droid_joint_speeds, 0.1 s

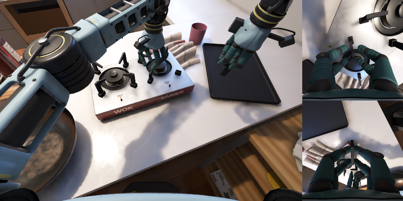R joints 111 60 -92 106 -76 93 69, 473 -239 235, 12 11 -99, -92 38 -7, 1, tips 18 -9 130, 19 8 130, -19 8 130, -19 -9 130. L joints 93 -7 -83 36 -93 99 95, 573 -4 148, -4 4 -100, 61 79 0, 22, tips 19 20 131, 19 -19 131, -19 -19 131, -19 19 131. Torso joints 750. Base. Head 0 55. Camera 127 -2 524, 57 0 -82, 0 -100 0

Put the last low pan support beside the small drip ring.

[0.00, 0.00, 0.00, 0.00, 0.00, 0.00, 0.00, 1.00, 0.000, 0.000, 0.000, 0.000, 0.000, 0.000, 0.000, 0.000, 0.000, 0.000, 0.000, 0.000, 0.10, 0.33, 0.04, 0.54, 0.06, 0.08, -1.23, 0.79, 0.000, 0.000, 0.000, 0.000, 0.000, 0.000, 0.000, 0.000, 0.000, 0.000, 0.000, 0.000, 0.000, 0.000, 0.000, 0.00, 0.00, 0.00]
